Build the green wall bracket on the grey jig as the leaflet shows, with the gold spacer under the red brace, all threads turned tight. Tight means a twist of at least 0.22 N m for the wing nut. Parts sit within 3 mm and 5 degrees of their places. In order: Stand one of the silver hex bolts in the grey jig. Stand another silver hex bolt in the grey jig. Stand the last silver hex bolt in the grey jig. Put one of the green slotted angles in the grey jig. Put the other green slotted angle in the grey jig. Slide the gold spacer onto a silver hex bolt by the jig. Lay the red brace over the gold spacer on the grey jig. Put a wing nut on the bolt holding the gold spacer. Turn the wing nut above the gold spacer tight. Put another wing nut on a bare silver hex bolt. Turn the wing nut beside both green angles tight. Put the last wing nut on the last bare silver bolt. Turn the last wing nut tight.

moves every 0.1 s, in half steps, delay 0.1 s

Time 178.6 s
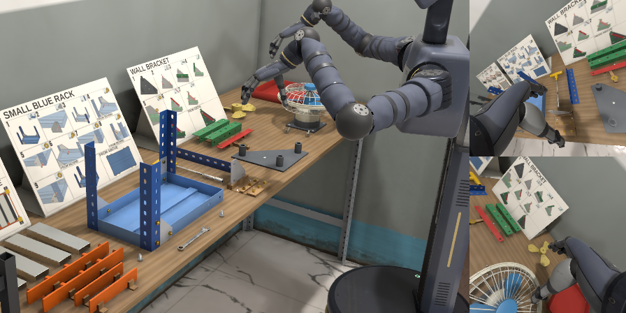C524 R554645826500600500401500514096t515488623i521606624m504606625r487607622l472604602e633639865 L528646694500600500599500486096t515512623i521394624m504394625r487393622l472396602e580634624

hold
B500500502
B500500509
B500500519
B500500529
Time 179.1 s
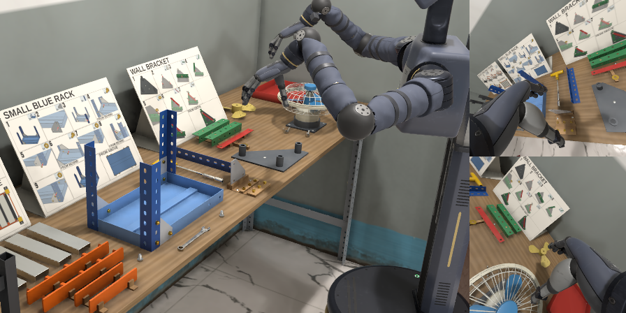C524 R552645824500600500401500511096t515488623i521606624m504606625r487607622l472604602e630639864 L529646691500600500599500488096t515512623i521394624m504394625r487393622l472396602e583634621

R498500496 L501500496 B500500538
B500500546
B500500554
B500500560
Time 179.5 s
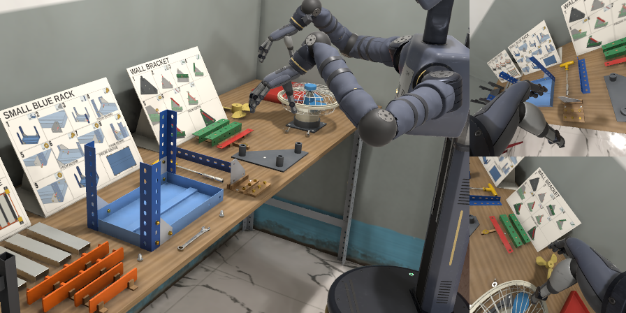C524 R540645807500600500400500498096t515488623i521606624m504606625r487607622l472604602e612639858 L535646673500600500600500501096t515512623i521394624m504394625r487393622l472396602e598634611

R500498497 L500500497 B500500567
B500500572
B500500576
B500500579
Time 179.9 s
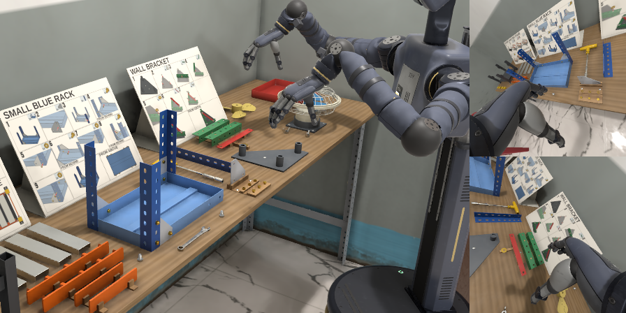C524 R527645778500600500403500478096t515488623i521606624m504606625r487607622l472604602e586639843 L550646646500600500597500522096t515512623i521394624m504394625r487393622l472396602e624634599

B500500582
L503500500 B500500584
B500500583
B500500582
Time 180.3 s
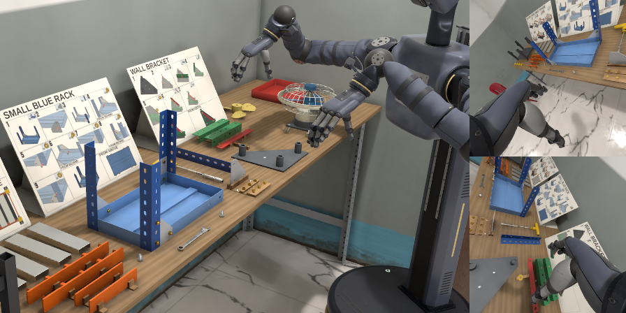C524 R519645742500600500411500454096t515488623i521606624m504606625r487607622l472604602e561639819 L574647619500600500589500545096t515512623i521394624m504394625r487393622l472396602e658634592

B500500580
B500500577
B500500573
B500500568
